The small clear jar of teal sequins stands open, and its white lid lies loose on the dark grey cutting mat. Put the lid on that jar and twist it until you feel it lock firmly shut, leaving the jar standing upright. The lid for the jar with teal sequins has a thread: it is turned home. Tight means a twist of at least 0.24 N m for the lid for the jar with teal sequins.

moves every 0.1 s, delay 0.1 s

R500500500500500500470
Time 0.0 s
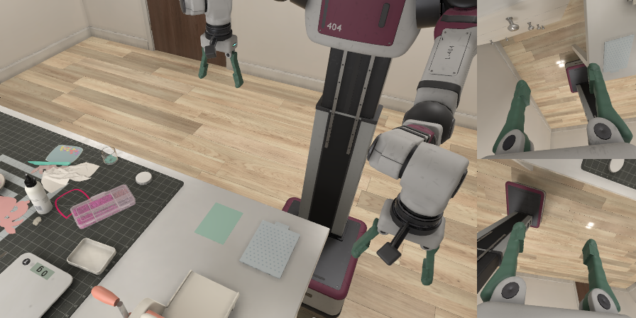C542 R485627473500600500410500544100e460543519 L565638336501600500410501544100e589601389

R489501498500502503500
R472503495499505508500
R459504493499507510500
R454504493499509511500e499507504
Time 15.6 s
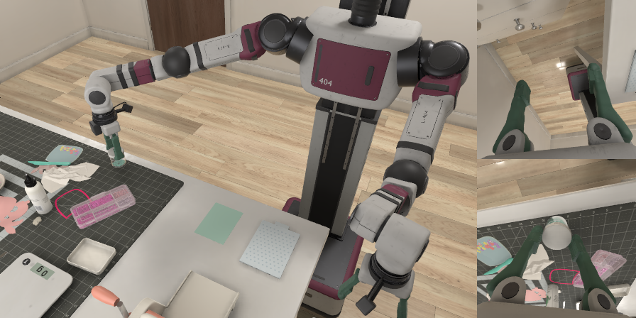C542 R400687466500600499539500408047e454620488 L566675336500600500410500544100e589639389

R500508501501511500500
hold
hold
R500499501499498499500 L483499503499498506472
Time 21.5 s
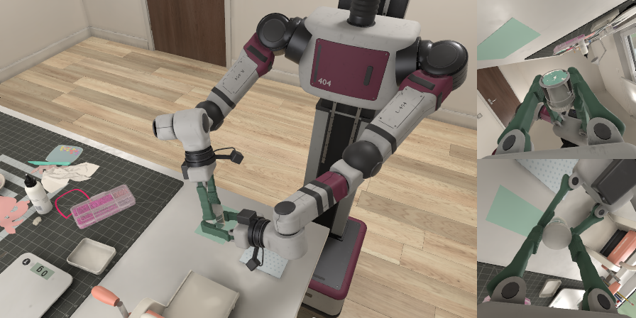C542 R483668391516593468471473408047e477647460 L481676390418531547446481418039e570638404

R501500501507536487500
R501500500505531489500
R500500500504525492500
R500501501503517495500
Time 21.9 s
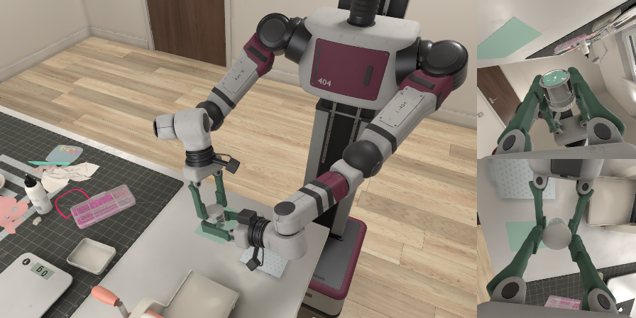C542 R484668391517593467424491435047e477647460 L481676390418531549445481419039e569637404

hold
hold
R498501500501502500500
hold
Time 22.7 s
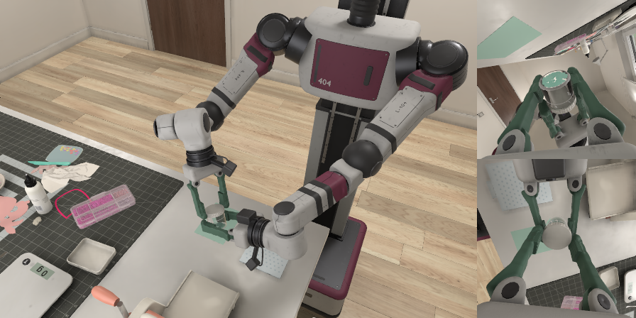C542 R484667391517593468420494440047e477647460 L481676390418531548445482419039e569638404

R499501500
hold
R500500500500500500500
L499500500500500500515
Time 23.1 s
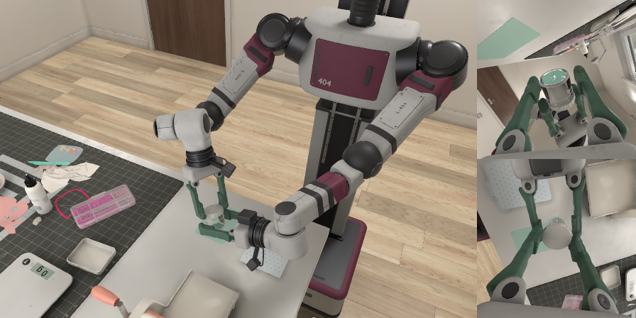C542 R483668391516593468419494441047e477647460 L481676390417531547446481418060e570638405

R492499505
R481499513
R470500521501500500500
R462501528502500501500 L500500501
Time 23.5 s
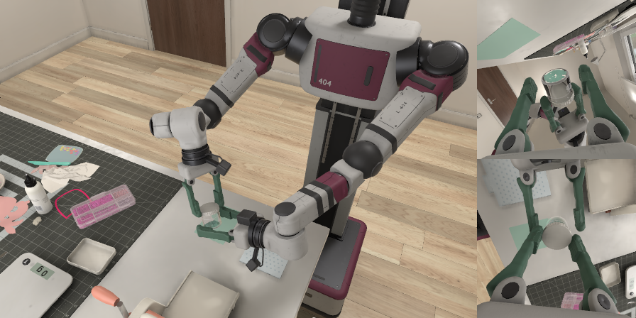C542 R477668395516593468419494441047e472645466 L481676390417531547446481418075e569637404

R459501532503500502500
R460501535504500502500
R462501536504500502500
R463502537504500502500
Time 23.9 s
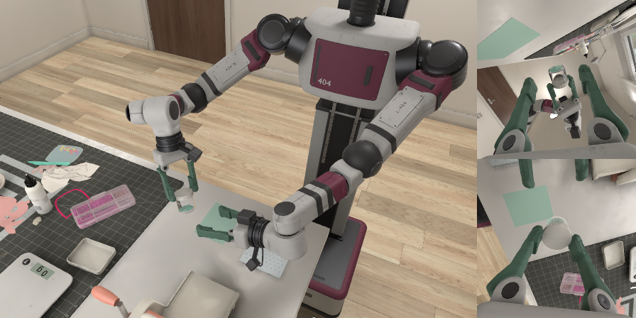C542 R457668411514595473419495441047e463638479 L481676390417531547446481418075e569638404

R463502538505500503500
R463502538505500503500
R463502538505500503500
R463501538505500503500
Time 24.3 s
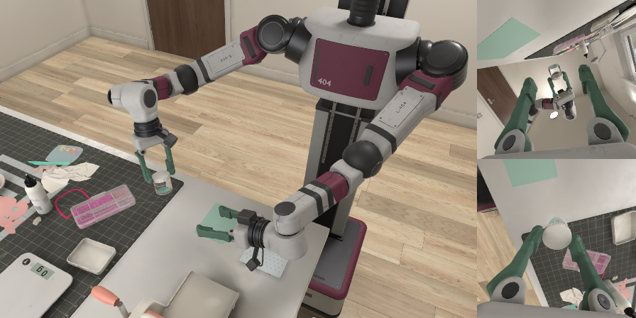C542 R442669426511597479420496441047e458631491 L481676390417531547446481418075e569638404

R464501538506500503500
R464502538506500503500
R463502538506500503500
R463501538505501503500
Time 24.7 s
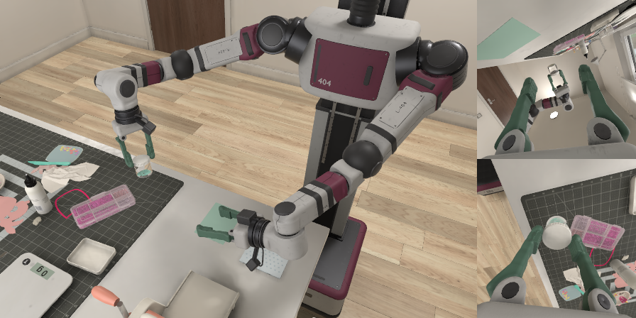C542 R423670444507599488420498440047e455624497 L481676390417531547446481418075e570638404

R463502538505501503500
R464504538505500503500
R466512534505500503500
R470522529505500504500
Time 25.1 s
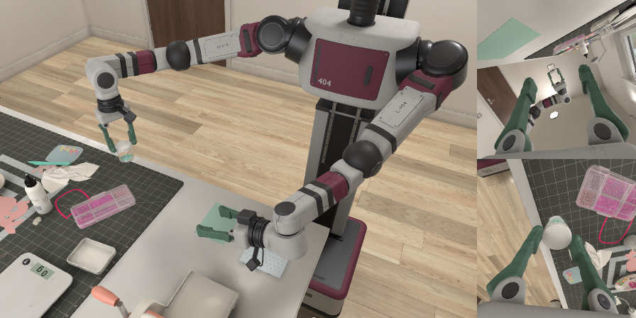C542 R408671459504600494420499440047e454619497 L481676390417531547446481418075e569638404

R479529520504500503500
R489531511503500502500
R496526504503500502500
R499518500
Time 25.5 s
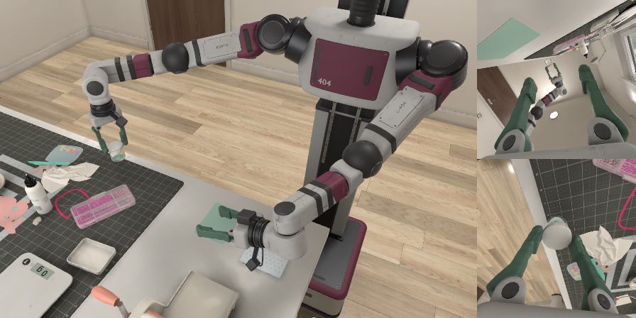C542 R400684467501600499420500441047e454620491 L481676390417531547446481418075e569638404

R501510498
hold
hold
hold
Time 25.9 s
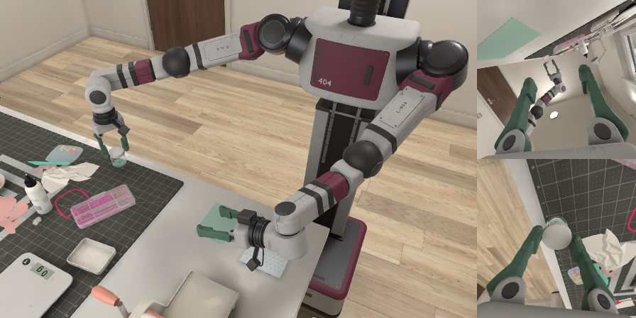C542 R400687467500600500420500441047e454621490 L481676390417531547446481418075e569638404

R500502499500500500517
hold
hold
hold
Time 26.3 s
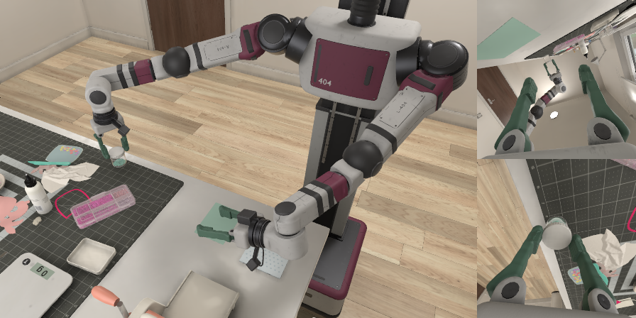C542 R400687467500600500420500441051e454621490 L481676390417531547446481418075e569638404

hold
hold
R501495500500500500516
R501481500
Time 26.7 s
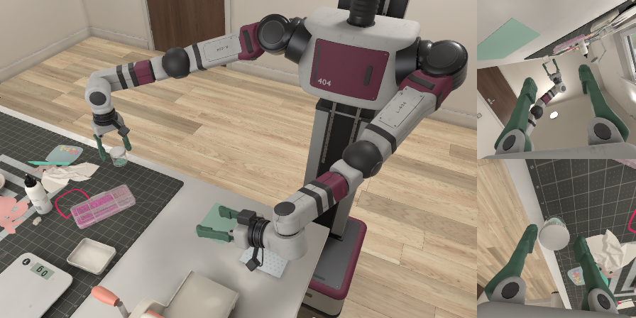C542 R400687467500600500420500441066e454621490 L481676390417531547446481418075e569638404

R500467500
R500459501
R501458501
R501462500
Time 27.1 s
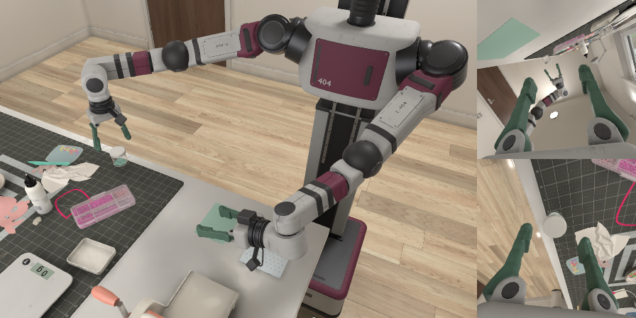C542 R400673467500600500420500440080e453615495 L481676390417531547446481418075e569638404

R500471500
R500485500
hold
hold
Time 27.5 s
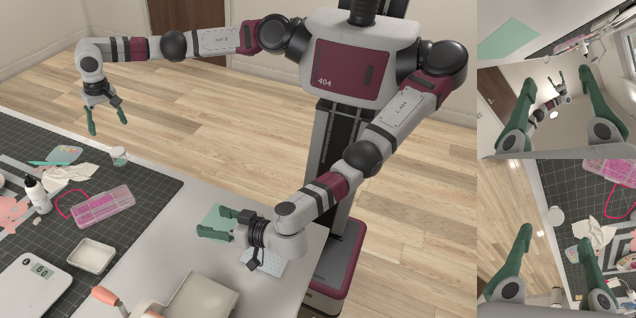C542 R400662467500600500420500441080e452611496 L481676390417531547446481418075e569638404

hold
hold
hold
hold
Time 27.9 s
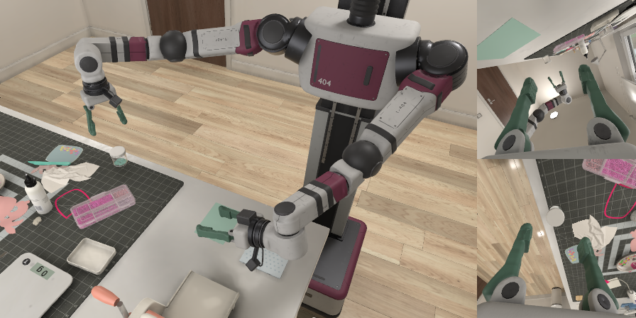C542 R400662467500600500420500441080e452611496 L481676390417531547446481418075e569638404

hold
hold
hold
hold
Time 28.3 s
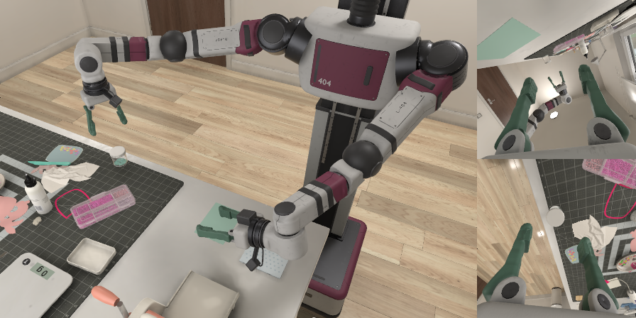C542 R400663467500600500420500441080e452611496 L481676390417531547446481418075e569638404

hold
hold
hold
hold
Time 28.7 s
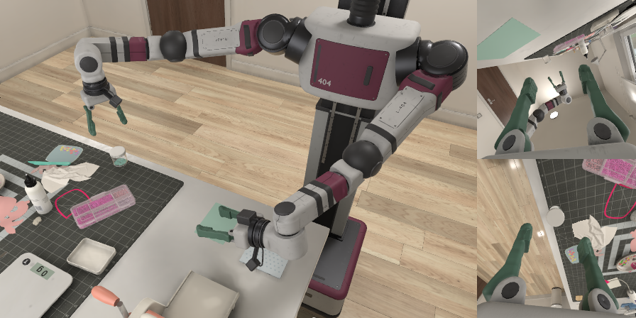C542 R400663467500600500420500441080e452611496 L481676390417531547446481418075e569638404

done
